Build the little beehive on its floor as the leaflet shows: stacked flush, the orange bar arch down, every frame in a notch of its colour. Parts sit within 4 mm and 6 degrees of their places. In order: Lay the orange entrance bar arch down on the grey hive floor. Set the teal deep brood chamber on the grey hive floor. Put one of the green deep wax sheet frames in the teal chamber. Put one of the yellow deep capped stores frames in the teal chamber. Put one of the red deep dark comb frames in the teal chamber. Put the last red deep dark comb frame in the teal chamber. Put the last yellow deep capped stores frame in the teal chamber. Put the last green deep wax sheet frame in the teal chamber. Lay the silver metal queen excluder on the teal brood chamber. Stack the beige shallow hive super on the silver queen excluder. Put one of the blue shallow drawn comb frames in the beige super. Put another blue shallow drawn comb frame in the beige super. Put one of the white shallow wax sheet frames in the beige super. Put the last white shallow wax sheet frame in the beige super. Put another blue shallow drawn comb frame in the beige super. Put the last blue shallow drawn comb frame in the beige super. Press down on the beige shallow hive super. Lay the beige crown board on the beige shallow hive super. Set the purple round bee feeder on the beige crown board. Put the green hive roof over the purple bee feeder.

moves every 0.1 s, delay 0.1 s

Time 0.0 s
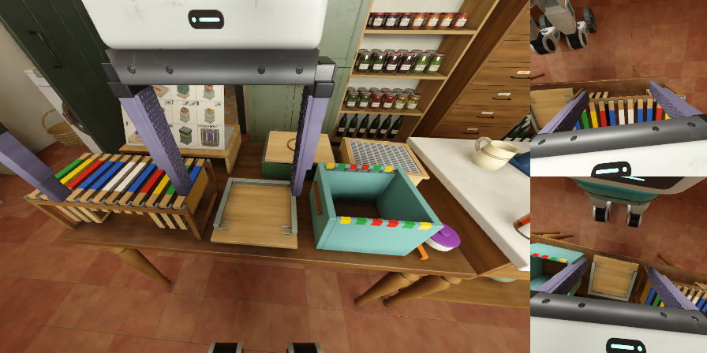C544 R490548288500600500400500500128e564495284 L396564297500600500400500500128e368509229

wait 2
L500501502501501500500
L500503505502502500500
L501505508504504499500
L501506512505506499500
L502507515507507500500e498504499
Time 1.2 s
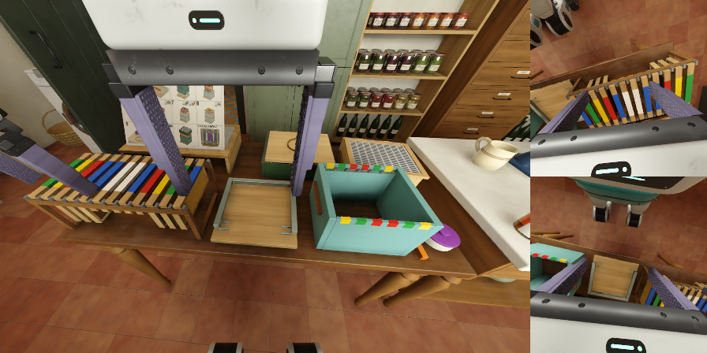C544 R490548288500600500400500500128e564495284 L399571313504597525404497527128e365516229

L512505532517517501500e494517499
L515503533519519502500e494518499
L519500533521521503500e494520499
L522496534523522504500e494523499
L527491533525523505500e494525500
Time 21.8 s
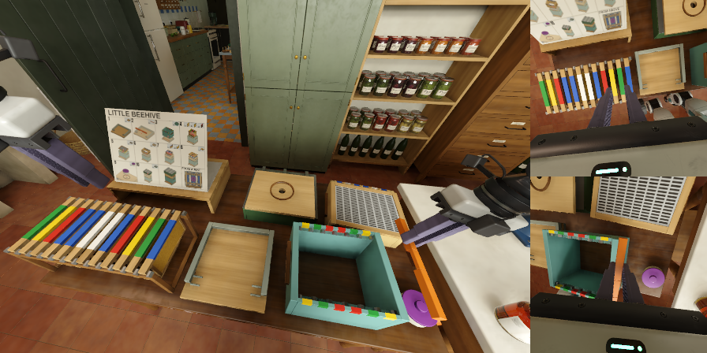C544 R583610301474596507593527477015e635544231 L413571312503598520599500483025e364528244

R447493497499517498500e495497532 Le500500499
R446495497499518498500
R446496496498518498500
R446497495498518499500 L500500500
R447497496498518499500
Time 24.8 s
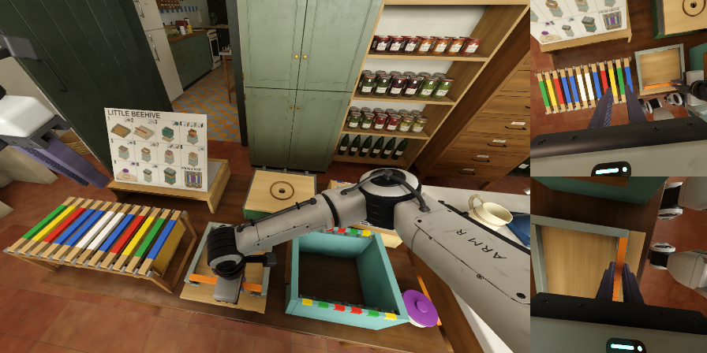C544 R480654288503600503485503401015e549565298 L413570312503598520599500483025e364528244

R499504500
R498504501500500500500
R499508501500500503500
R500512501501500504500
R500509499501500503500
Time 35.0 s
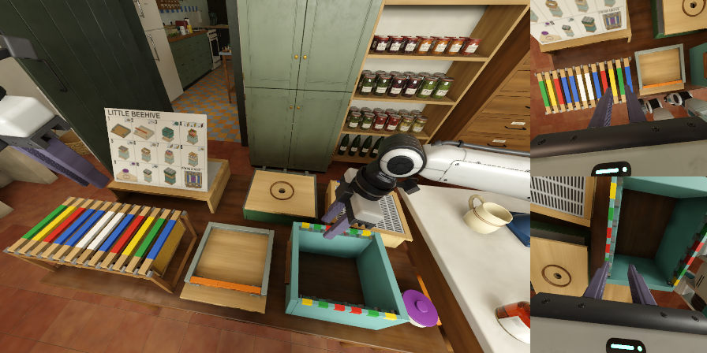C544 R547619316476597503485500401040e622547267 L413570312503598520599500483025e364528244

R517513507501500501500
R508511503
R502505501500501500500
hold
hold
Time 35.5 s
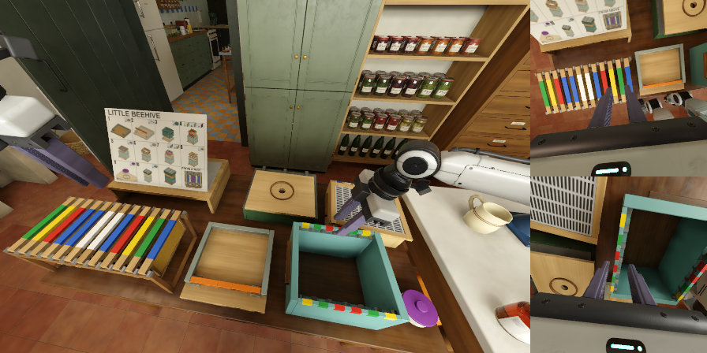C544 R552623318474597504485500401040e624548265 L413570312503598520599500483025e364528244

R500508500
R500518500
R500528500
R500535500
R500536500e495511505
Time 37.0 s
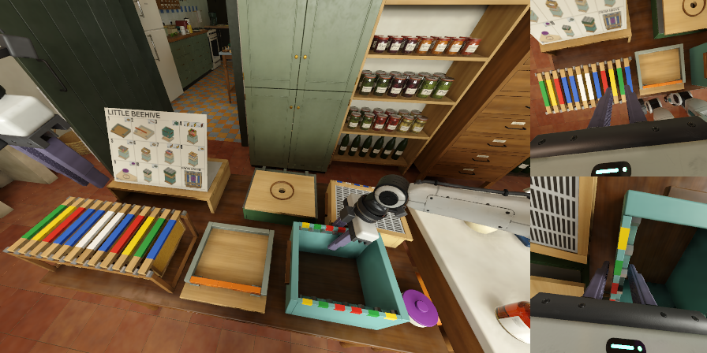C544 R552647318475597504485500401036e621556268 L413570312503598520599500483025e364527244

R500500500
hold
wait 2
R500491500 L501509500
R499481500 L502520501
R493467502 L502534501
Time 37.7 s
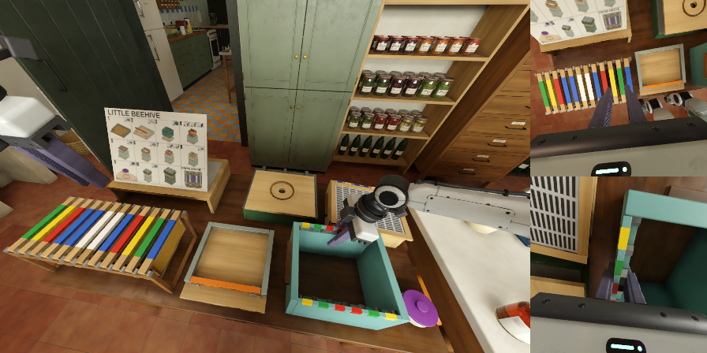C544 R552645318475597506485502401018e622555266 L413573312503598520599500483025e363529244

R486459501 L501544501
R475456505 L501551501
R466463507e483489524 L501553500
R456475509e475492531 L501554500500499500500
R451485510e468498534 L500553500
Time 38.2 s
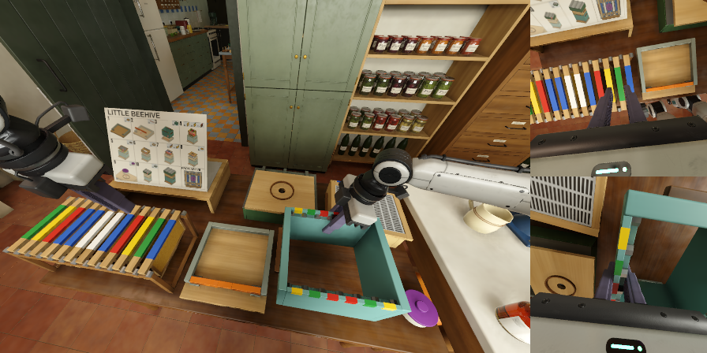C544 R537626322476597506485503401018e615549276 L414602313503598520599500484025e362536243

R449491511e463501534 L500551500
R449494510e460501532 L500547499
R449497510e458501529 L500535499
R449498511e455504526 L500522500
R448497511e455503522 L500511500
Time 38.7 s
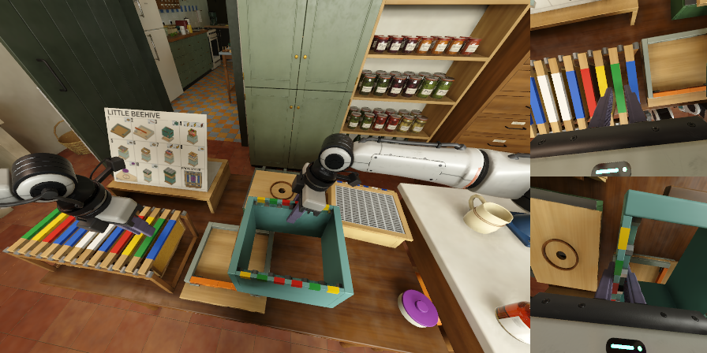C544 R512625328476597507485503401018e593550293 L414623313503598520599500484025e363539246

R448498510e452505519
R449498511e452505515
R450499510e450504512
R455503510e455506507
R462507508e461508503
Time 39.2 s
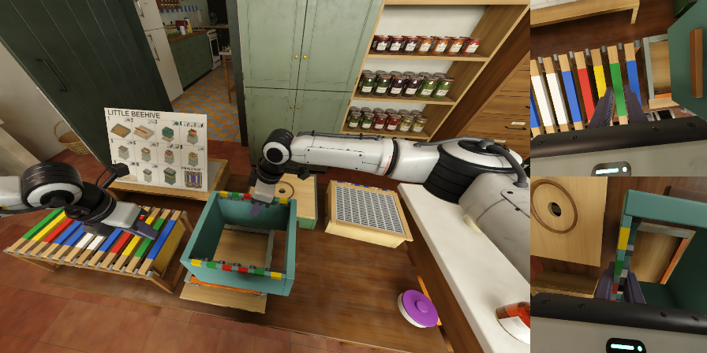C544 R484627335476597506485503401018e566552301 L414625313503598520599500484025e363539246

R476510505e472509501
R488510501e486509499
R498505500e496507499
R500499499e498502500
Re500499500
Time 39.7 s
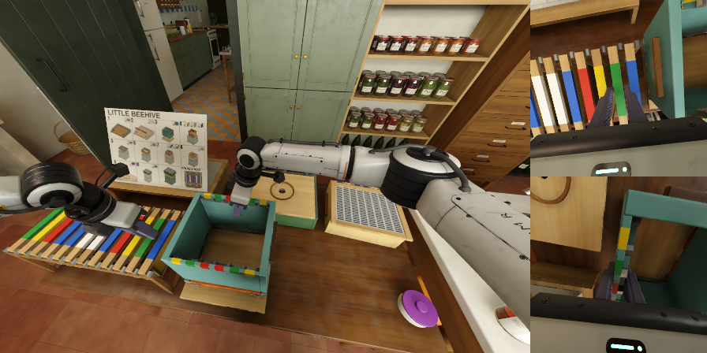C544 R475633337475597507485503401018e558556300 L414625313503598520599500484025e363540246

R500496498495500501500
hold
R501496498495500502500
hold
hold
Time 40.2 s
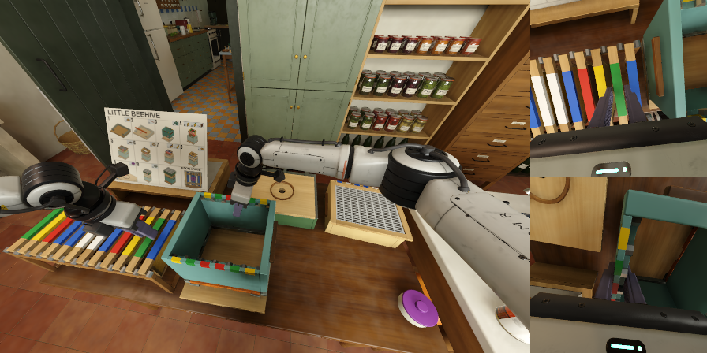C544 R475632337474597505485501401018e558556300 L414625313503598520599500484025e363539246

hold
R500496498496500501500
R501499498495500501500 L500502500
R502504498 L500508499500499500500
R501509498499500500523 L500512499
L500512499
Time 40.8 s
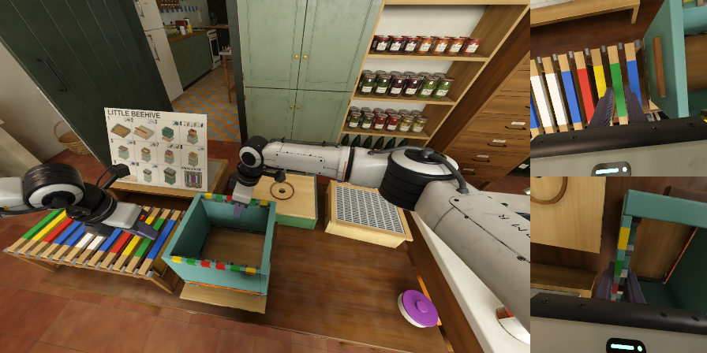C544 R475635337474597504485500401018e558557300 L414627313503598520599500485025e363540246

L499508499
L499504499
hold
hold
L501500500500500500475
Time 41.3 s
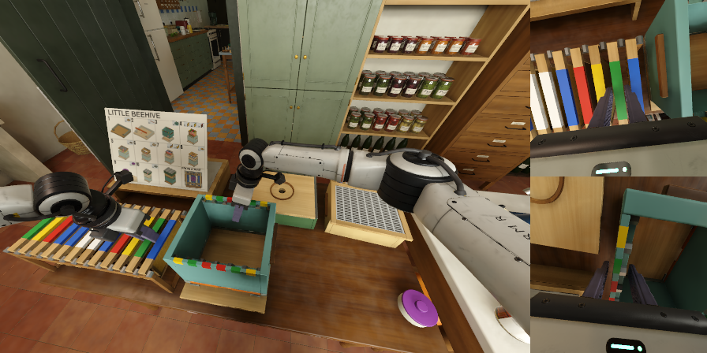C544 R475635337474597503485499401041e558558300 L414630313503598520599500485025e363541247

R501502500
L500500500
hold
hold
hold
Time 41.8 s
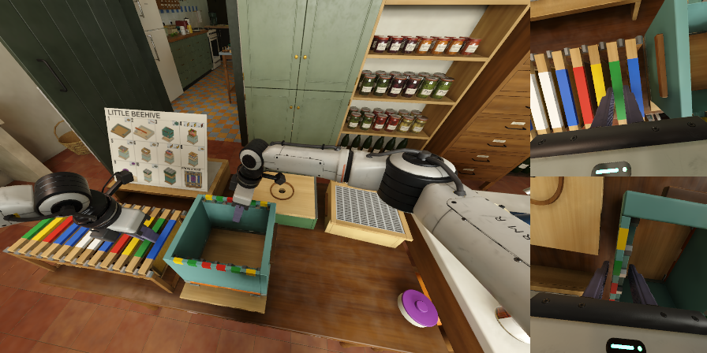C544 R475635337474597503485499401041e558558300 L414630313503598520599500485019e363541247

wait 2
R500490500 L500491500
R500478500 L500480500
R500464500 L500466501
R501455500e504474503 L500456501
R503450500500500499500 L500449500
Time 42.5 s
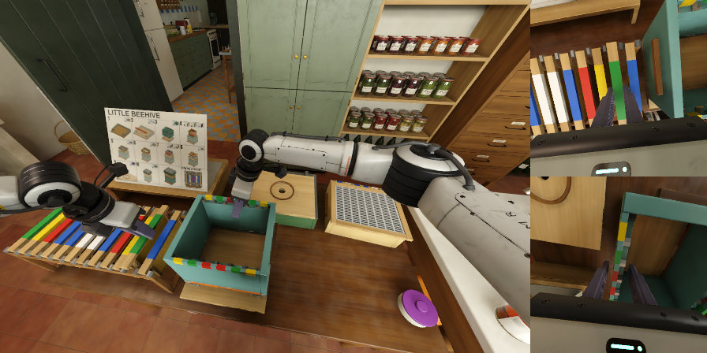C544 R475624337474597503485499401041e560550301 L414619313503598520599500485019e362539244

R506451499500501498500 L500447500
R514460498499501498500 L501447500
R524472498499501497500 L502448500500500500500e502486502
R536486498499501497500 L507453500e503485506
R546497497499501497500 L513460500e505483511
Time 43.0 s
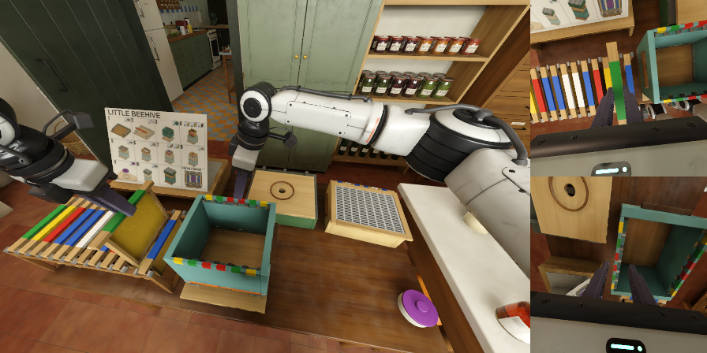C544 R483602336478597503484500401041e568540301 L415590313503598520599500485019e363533244

R552508496499501497500 L525468500e509479518
R553515496499501497497 L536475500
R553519496499501497500e540504487 L545483500
R552520496499502496500 L550489500
R552520495499502496500 L553494499
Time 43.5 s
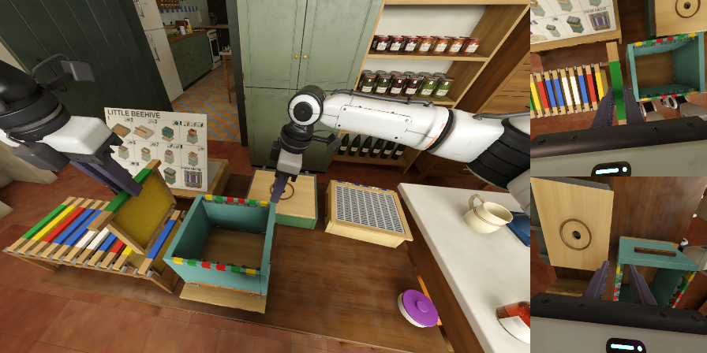C544 R512609334483599503481499402041e590542295 L433576312502598520599501485019e371520258

R552521495499501496500 L554498499
R552521496500501497500 L554499500e533477532
R552521496499501497500 L553500499e537478530
R552520496499502496500 L553500499e540481528
R552520496499502496500 L553500499e542484526
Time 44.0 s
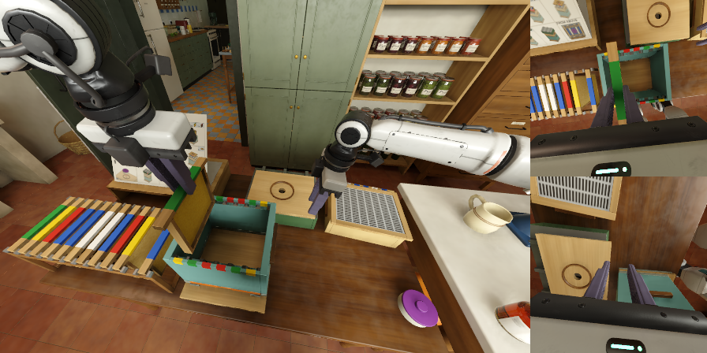C544 R540620331489599502479500402038e608546283 L462575312502598520599501485019e391508276

R552520496499501496500 L549500499
R552520496500501496500 L543502499
R552521495500502497500e520503477 L529506500
R551520496499502497500e517501479 L516509500501500499500
R549519496499501496500e514503481 L506506500
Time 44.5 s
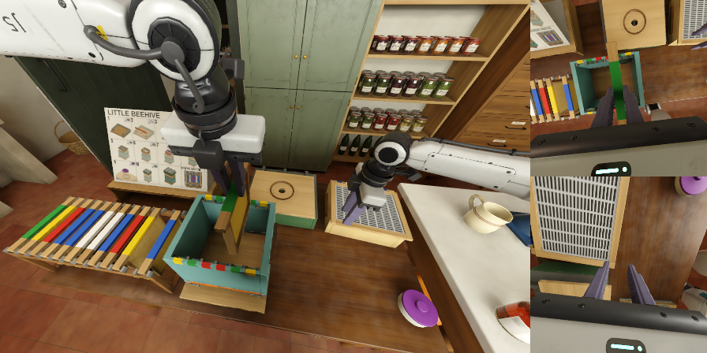C544 R569632329495600501475500403038e620549271 L484577311502598520599501485019e409504285

R545518496500501496500e511504484
R535513497e508501488
R523508498500501498500
R511504500
hold
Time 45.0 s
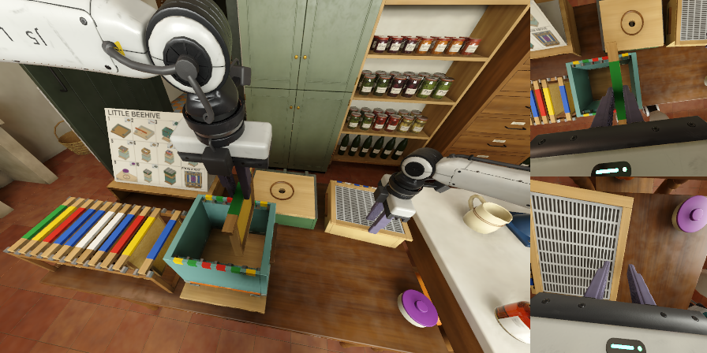C544 R588639327500600500474500403038e624550265 L485578311503598521599500485019e409504285

R500500500
hold
L500501500
L499510500499500500500
L499521500
L499530500
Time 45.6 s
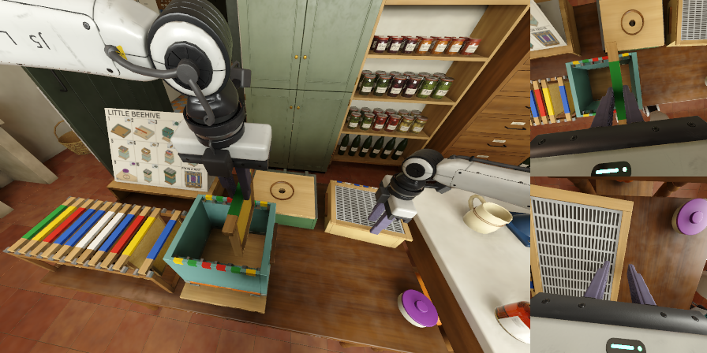C544 R588639327500600500474501403038e624550265 L484583311503598520599500485019e409506287

L500536500
L500542499
L500544500
L500542500501500500500e507516510
L500539500503500500500e508513508
